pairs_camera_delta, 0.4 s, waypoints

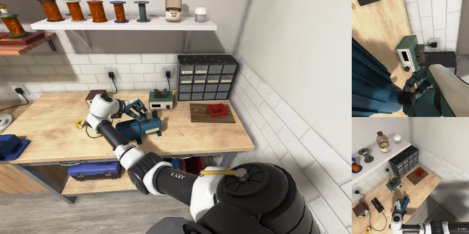R -166 -4 744, 64 54 54, -3 -69 72, 17, tips 10 29 124, 26 61 124, 0 59 124, -10 42 56, -22 42 51. Base. Head -46 42. Camera 1465, 2 -73 -68

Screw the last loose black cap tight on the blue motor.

position x=+0 y=+0 z=+0 rotation rx=-0.4 ry=+0.6 rz=-0.1 grip=+3 thumb thumb_x=+0 thumb_y=-3 thumb_z=+0 index index_x=+0 index_y=+2 index_z=+0 middle middle_x=-1 middle_y=+2 middle_z=+0 ring ring_x=+0 ring_y=+0 ring_z=+0 little little_x=+0 little_y=+0 little_z=+0 | base forward=+0 left=+0 turn_left=+0.0
